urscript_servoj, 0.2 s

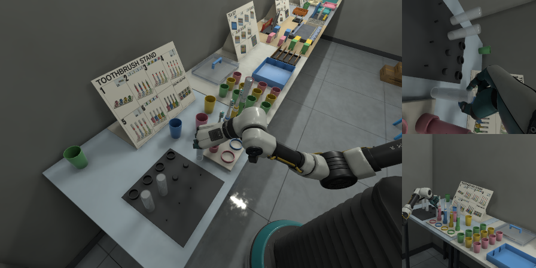R joints 33 1 85 -6 -68 -40, 637 -293 102, 26 -51 -82, 89 46 0, 13, tips 15 27 124, 15 67 125, 6 44 67, -10 40 59, -21 40 53. Torso joints 341. Base. Camera 656 128 643, -2 -65 -76, -100 -6 8
servoj([0.5794, 0.0230, 1.4904, -0.1123, -1.1848, -0.7008])
rq_move(220)
set_thumb([0.015, 0.027, 0.124])
set_index([0.015, 0.067, 0.125])
set_middle([0.006, 0.044, 0.067])
set_ring([-0.010, 0.040, 0.059])
set_little([-0.021, 0.040, 0.053])
set_torso([0.341])
set_base([0.000, 0.000, 0.0000])

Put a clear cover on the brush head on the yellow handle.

servoj([0.6130, 0.0244, 1.5300, -0.1079, -1.2564, -0.7102])
rq_move(255)
set_thumb([0.016, 0.038, 0.122])
set_index([0.016, 0.057, 0.123])
set_middle([0.006, 0.044, 0.064])
set_ring([-0.010, 0.041, 0.057])
set_little([-0.021, 0.041, 0.051])
